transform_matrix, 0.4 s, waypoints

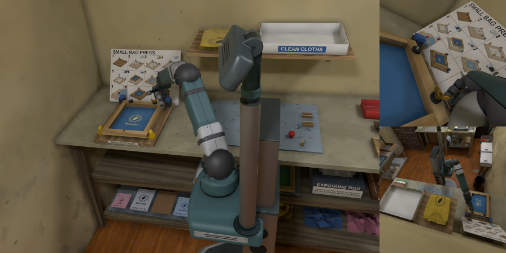R 467 -568 74, 4 -6 -100, 57 -82 8, 49, tips 14 5 123, 14 94 123, 6 44 74. Base. Camera -104 922 1004, 22 -79 -57, -97 -22 -7
matrix: 0.824 0.565 0.041 0.467 0.567 -0.821 -0.064 -0.568 -0.002 0.076 -0.997 0.074; gripper: 0.049; thumb: 0.014 0.005 0.123; index: 0.014 0.094 0.123; middle: 0.006 0.044 0.074
base: 0.000 0.000 0.000

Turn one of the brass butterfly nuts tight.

matrix: 0.827 0.561 0.042 0.463 0.563 -0.824 -0.061 -0.557 0.000 0.074 -0.997 0.074; gripper: 0.034; index: 0.014 0.075 0.124; middle: 0.006 0.043 0.074
